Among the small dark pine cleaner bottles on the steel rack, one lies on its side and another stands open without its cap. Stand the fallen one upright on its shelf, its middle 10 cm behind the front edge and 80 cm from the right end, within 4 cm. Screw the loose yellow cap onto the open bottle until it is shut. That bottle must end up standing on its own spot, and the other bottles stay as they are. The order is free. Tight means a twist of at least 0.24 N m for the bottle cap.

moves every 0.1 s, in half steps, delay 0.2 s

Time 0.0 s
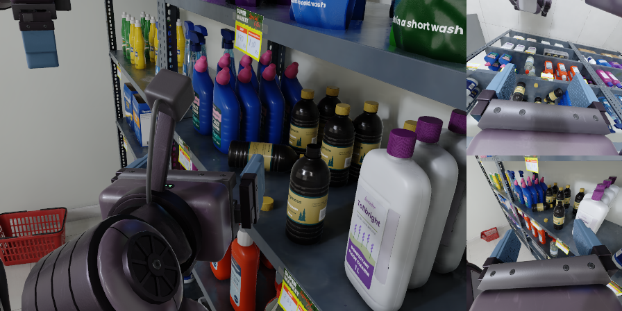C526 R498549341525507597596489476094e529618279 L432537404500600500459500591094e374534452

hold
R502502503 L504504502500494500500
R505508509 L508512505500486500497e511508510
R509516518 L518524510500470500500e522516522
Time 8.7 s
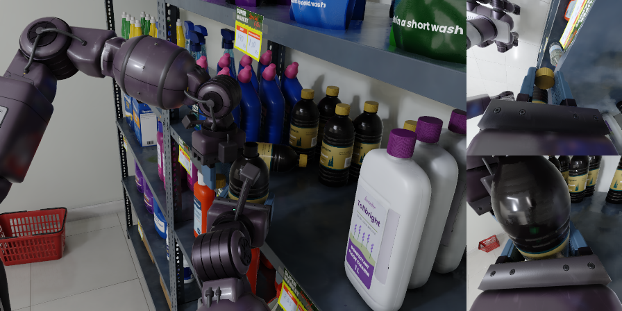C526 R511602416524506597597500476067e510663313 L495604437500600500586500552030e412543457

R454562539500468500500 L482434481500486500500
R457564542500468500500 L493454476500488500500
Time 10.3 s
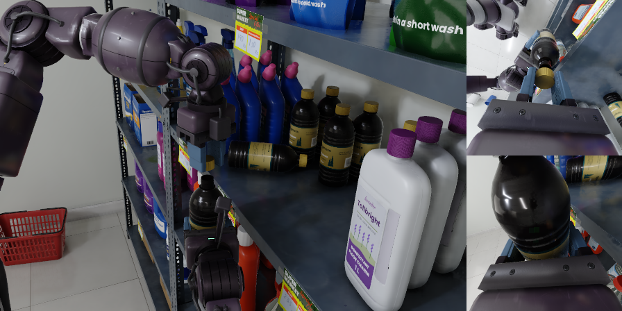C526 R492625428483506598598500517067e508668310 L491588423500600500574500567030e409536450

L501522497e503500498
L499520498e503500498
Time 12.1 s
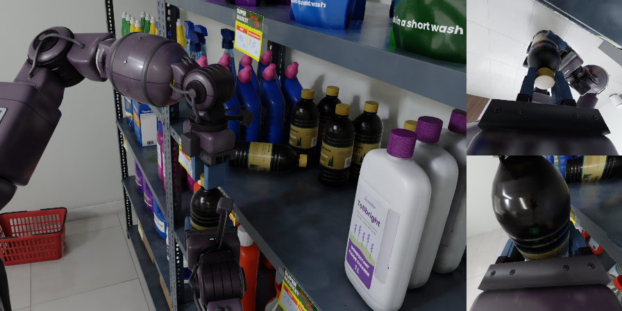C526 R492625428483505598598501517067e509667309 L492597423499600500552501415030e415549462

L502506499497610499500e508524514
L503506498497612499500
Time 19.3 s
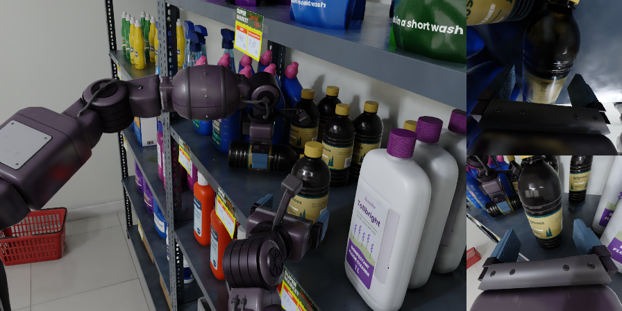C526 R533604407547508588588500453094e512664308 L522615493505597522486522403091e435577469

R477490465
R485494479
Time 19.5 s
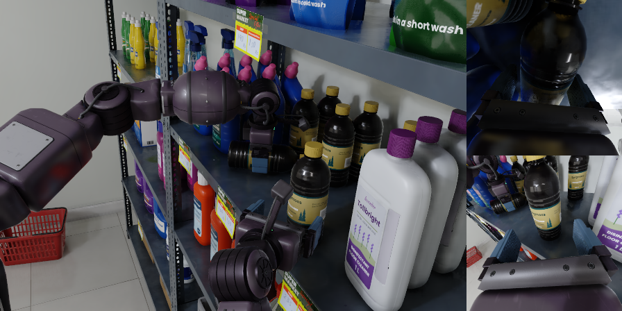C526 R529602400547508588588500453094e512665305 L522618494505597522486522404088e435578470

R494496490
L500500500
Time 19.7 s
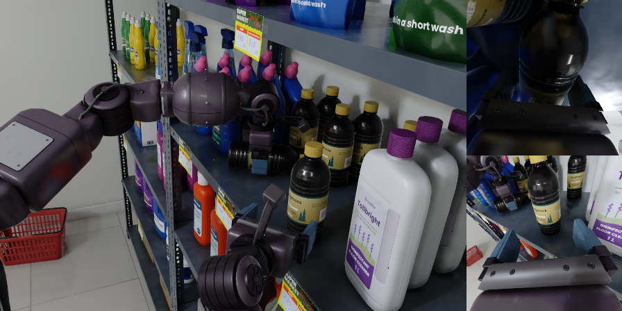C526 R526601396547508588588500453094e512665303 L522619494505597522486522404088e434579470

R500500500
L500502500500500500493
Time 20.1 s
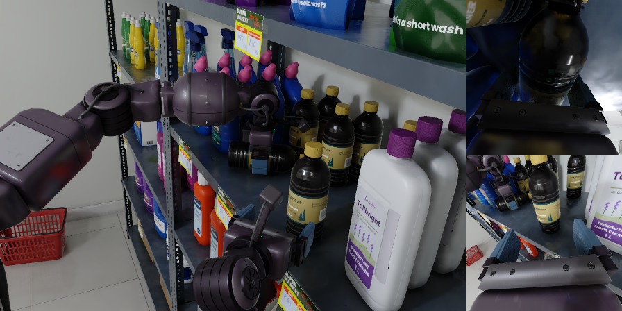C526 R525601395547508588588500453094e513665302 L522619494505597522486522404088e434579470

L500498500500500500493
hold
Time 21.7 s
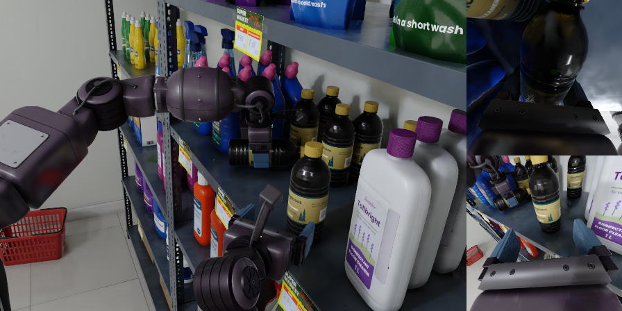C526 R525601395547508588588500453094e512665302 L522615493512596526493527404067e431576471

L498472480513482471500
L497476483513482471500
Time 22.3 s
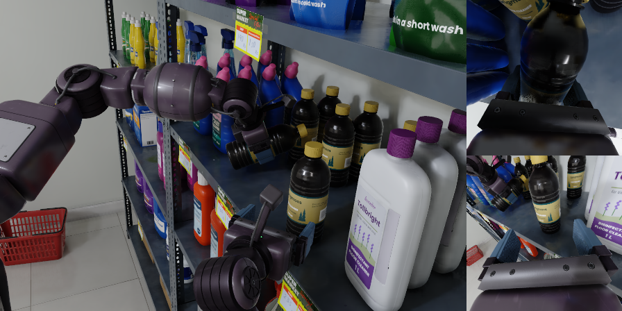C526 R525601395547508588588500453094e512665302 L522607487535583544522538410067e420570473

L496482493513482471500
L493482497513482471500
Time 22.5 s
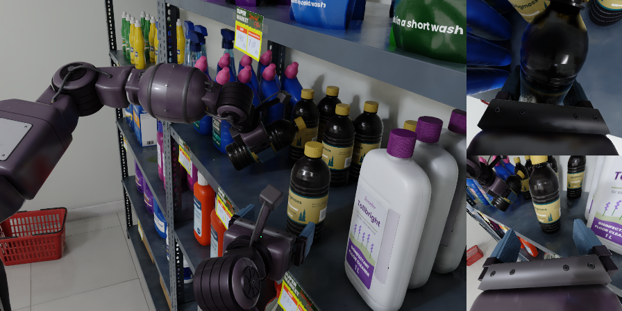C526 R525601395547508588588500453094e512665302 L522605486541575553535540415067e418569474

L493484497515482470500e488492500
L495486499515482470500
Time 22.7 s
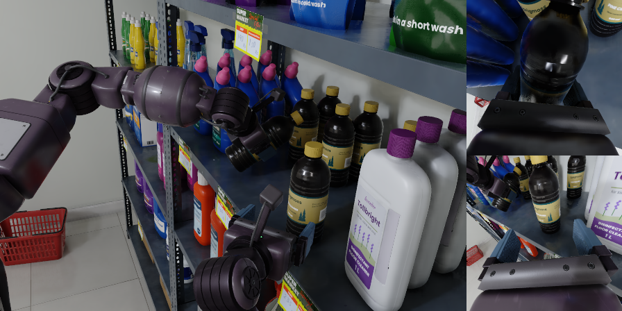C526 R525601395547508588588500453094e512665302 L521603485545567559545540420067e416569474

L494486501513482471500
L491488505513482471500
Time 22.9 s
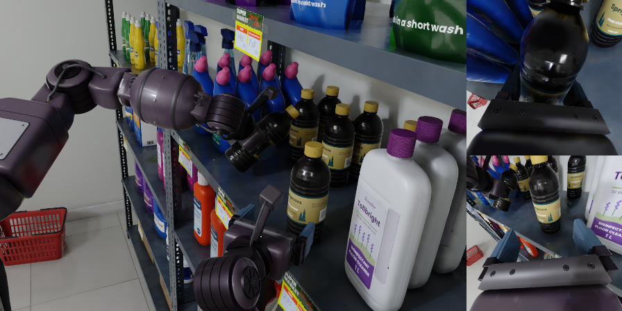C526 R525601395547508588588500453094e512665302 L521602485547560564552539424067e415568474

L489490509513482471500
L489492509513482471500
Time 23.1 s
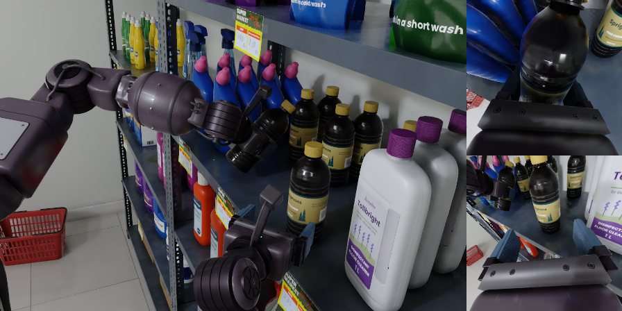C526 R525601395547508588588500453094e512665302 L520601485549552570561537430067e414568475

L490492511513482471500
L491492512513482471500
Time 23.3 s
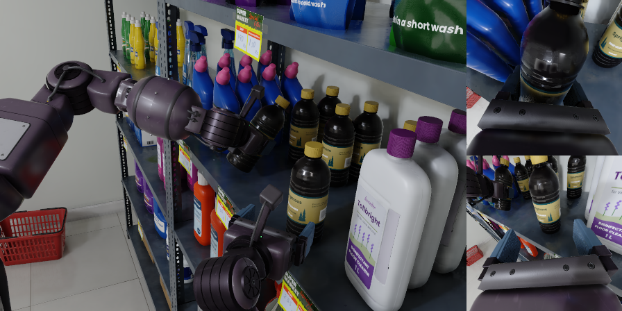C526 R525601395547508588588500453094e512665302 L519600487549540577572531438067e414569475

L489496513515482470500e512508500
L489498516515482470500e512508500
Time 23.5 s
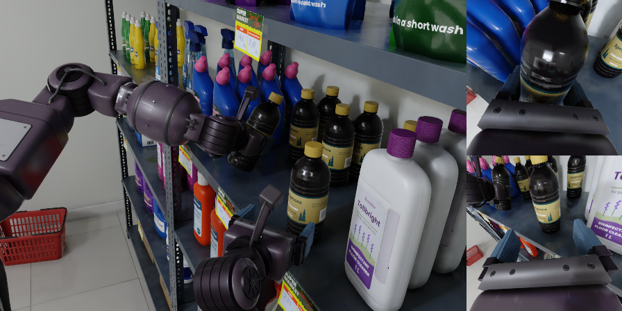C526 R525601395547508588588500453094e512665302 L518599488548531582579526444067e414570476

L490498518514482473500e514512501
L490500518514482473500e516514500
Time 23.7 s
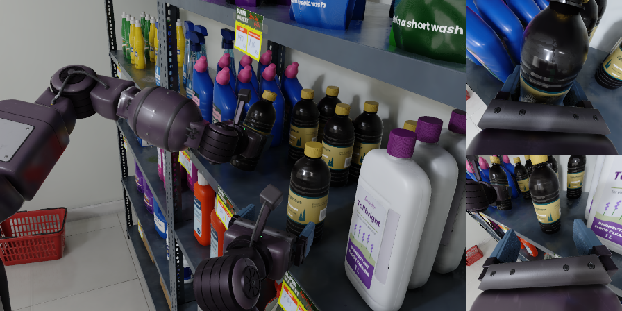C526 R525601395547508588588500453094e512665302 L517599489546523586584521450067e415571476

L491502517512484474500
L492500514510486478500
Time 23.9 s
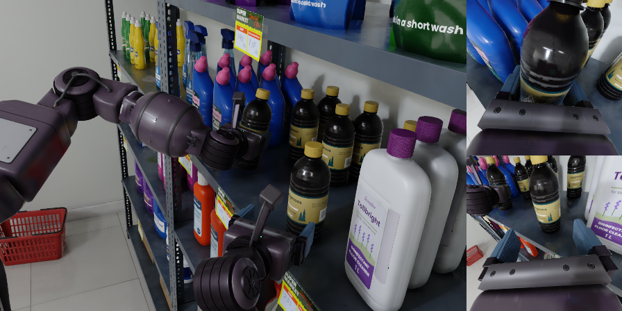C526 R525601395547508588588500453094e512665302 L516599491542514590589514456067e417572476

L494498510509490483500
L496498505506494490500
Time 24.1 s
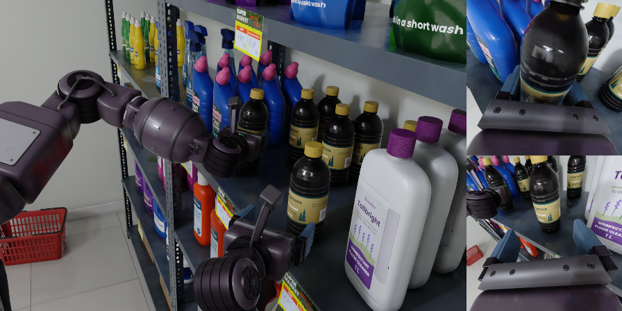C526 R525601395547508588588500453094e513665302 L515599493536504593593506464067e418574476

L497498502501496495500
L498498501501498497500
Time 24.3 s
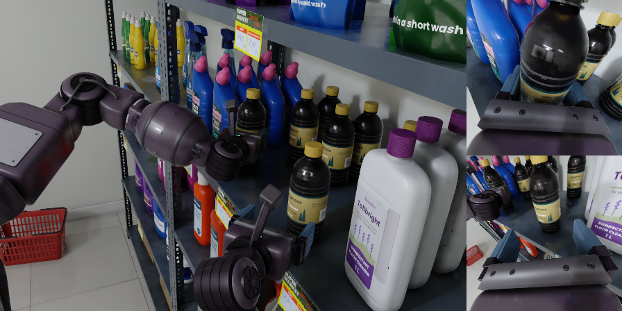C526 R525601395547508588588500453094e513665302 L514599494533499594594502467067e419575476

hold
hold
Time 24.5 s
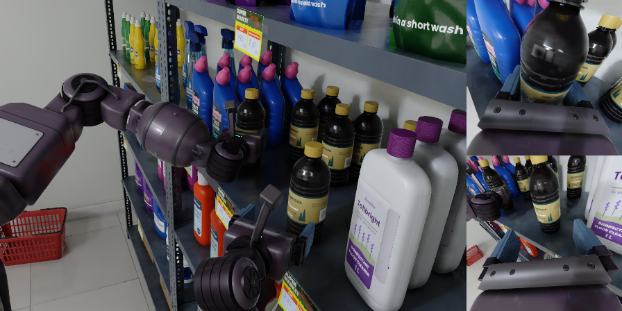C526 R525601395547508588588500453094e513665302 L514599495532499595595500468067e420576476

L500502500
L499508498
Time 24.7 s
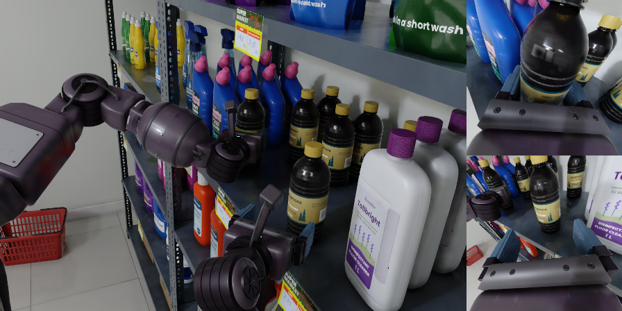C526 R525601395547508588588500453094e513665302 L514599495532498595595500468067e420576476

L499514498
L500516500502500499500
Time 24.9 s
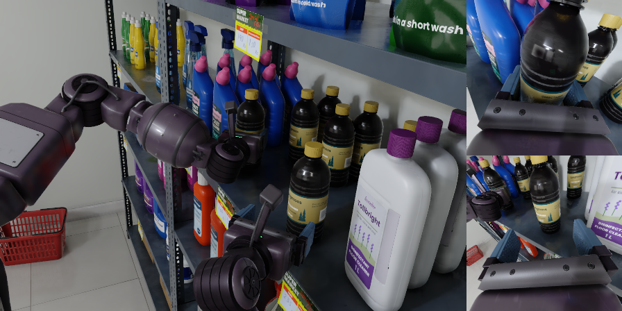C526 R525601395547508588588500453094e513665302 L514600495532498595595500468067e420576476

L500512500
L500506500500500500523
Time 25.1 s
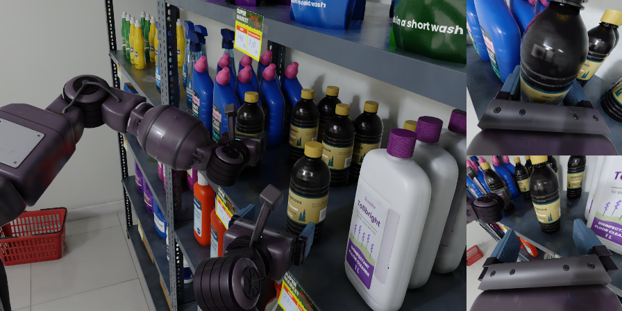C526 R525601395547508588588500453094e513665302 L514601495532498595595500468067e420577476

L499502498
hold
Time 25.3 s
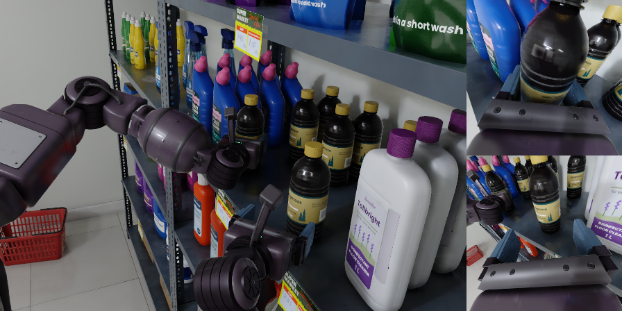C526 R525601395547508588588500453094e513665302 L514603495532498595595500468067e421578476

hold
hold
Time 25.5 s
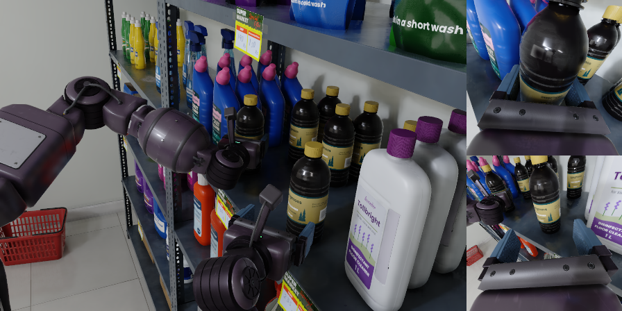C526 R525601395547508588588500453094e513665302 L514603495532498595595500468081e421578476

hold
L499500498
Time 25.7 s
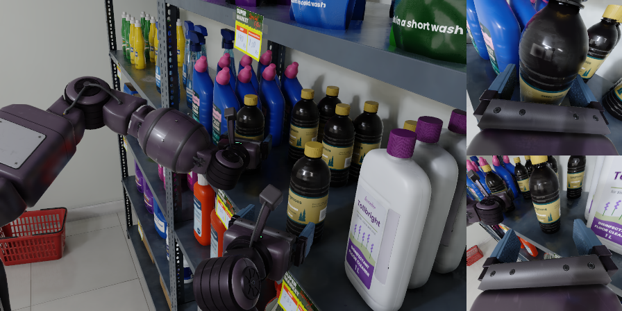C526 R525601395547508588588500453094e513665302 L514603495532498595595500468090e421578476

L498500492
L493498481
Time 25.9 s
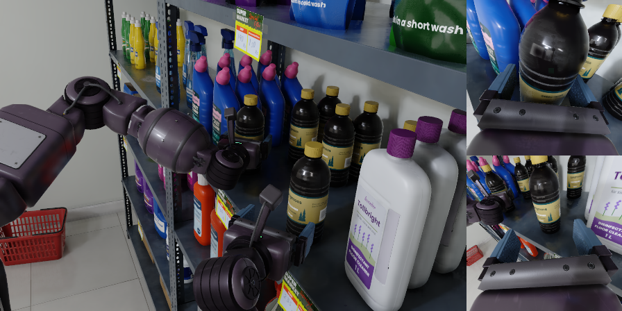C526 R525601395547508588588500453094e513665302 L514603495532498595595500468090e421578476

L487496463e502482492
L481494448e508464482
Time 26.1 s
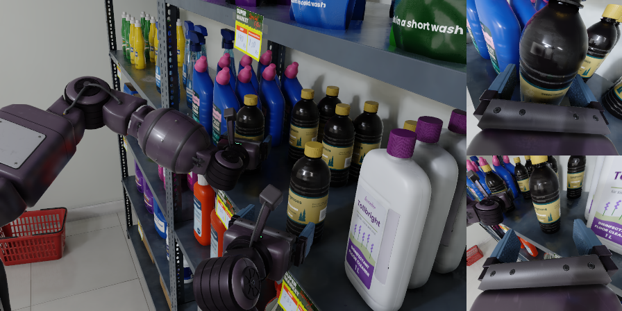C526 R525601395547508588588500453094e513665302 L514603493532498595595500468090e421578476

L478492436e510450473
L477492430500502500500e513446467
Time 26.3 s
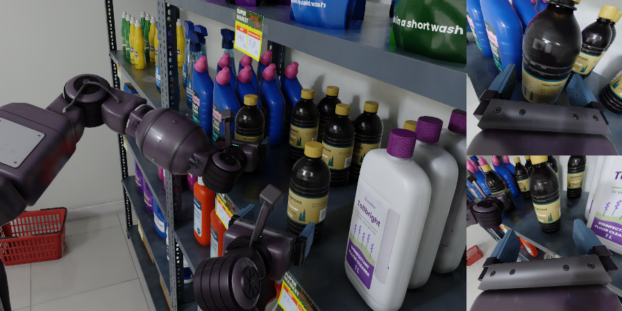C526 R525601395547508588588500453094e513665302 L512603489532498595595500468090e421576476

L476490428e511444463
L476488428500504500500e511446463
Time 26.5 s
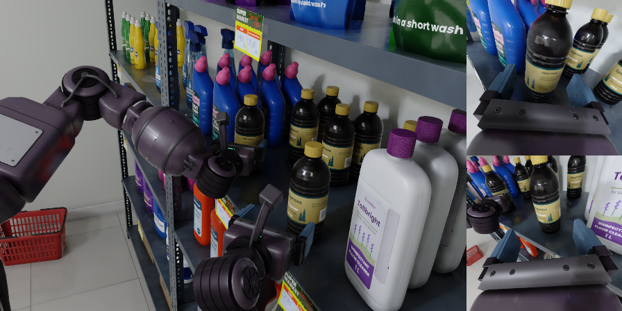C526 R525601395547508588588500453094e512665302 L510602481533498595595500467090e422571473

L480486435501504502500e509460472
L483488445500504500500e505476481
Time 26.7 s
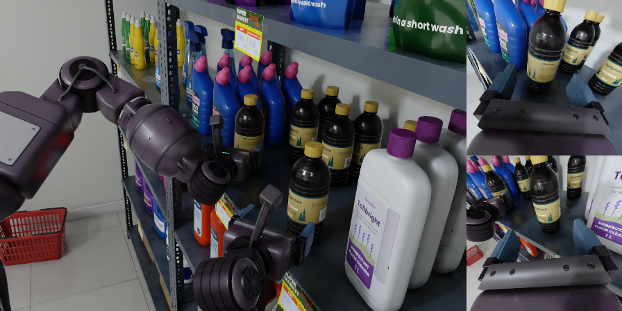C526 R525601395547508588588500453094e512665302 L507601474534497594594500466090e423565469

L486494462e503484486
L493494476500502500500e502484487
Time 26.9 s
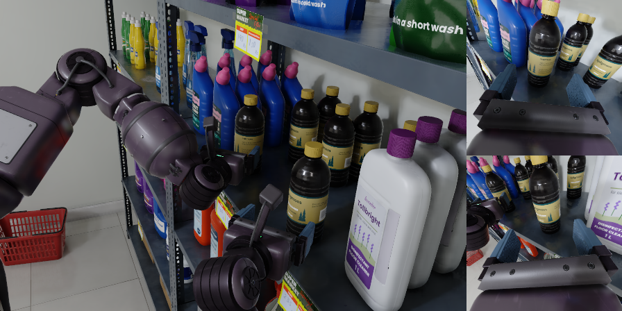C526 R525601394547508588588500453094e512665302 L505599467536497593593500464090e424560466

Le500488493
L500498496
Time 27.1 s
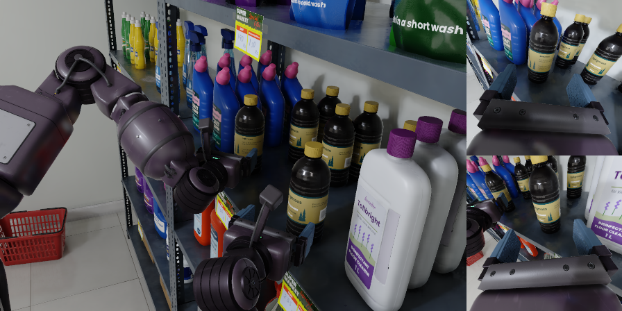C526 R525601395547508588588500453094e512665302 L504598463536497593593500464090e425559464

L500500500
hold
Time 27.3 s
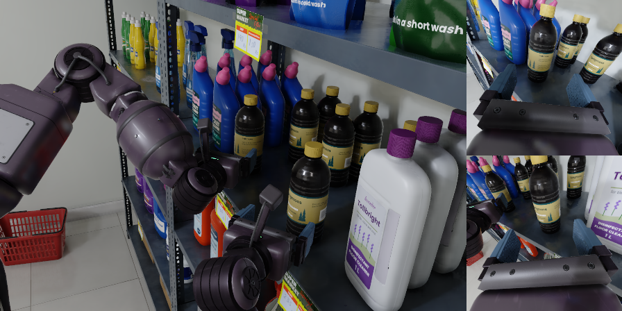C526 R525601394547508588588500453094e512665302 L503598462537497593593500463090e425557463

hold
hold
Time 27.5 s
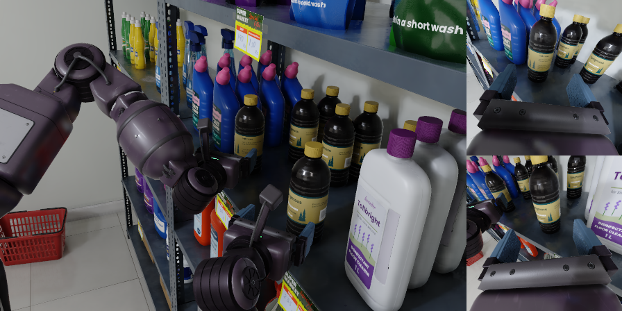C526 R525601395547508588588500453094e512665302 L504598462537497593593500463090e425557463

hold
hold
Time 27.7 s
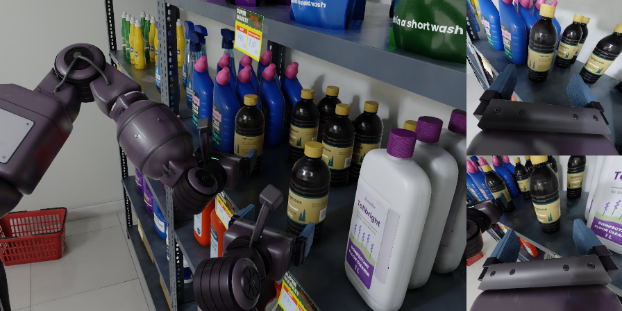C526 R525601395547508588588500453094e512665302 L503598462537497593593500463090e425557463

hold
hold
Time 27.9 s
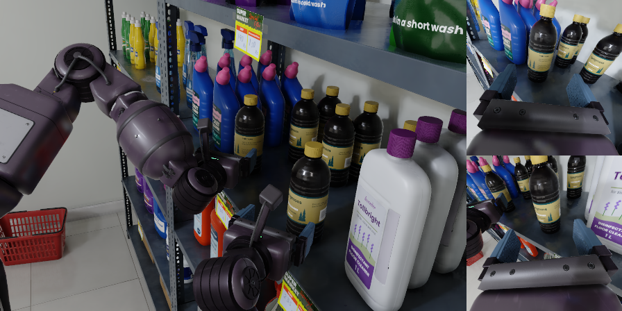C526 R525601395547508588588500453094e512665302 L503598462537497593593500463090e425557463

hold
hold
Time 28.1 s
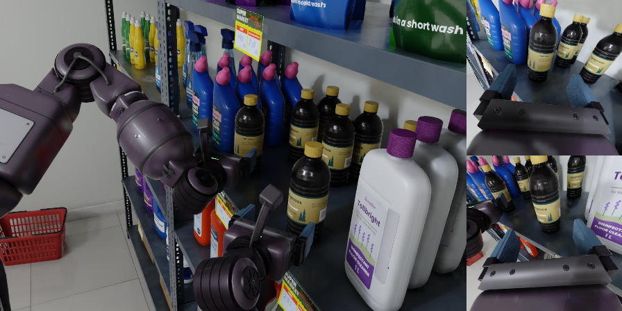C526 R525601395547508588588500453094e512665302 L503598462537497593593500463090e425557463

done
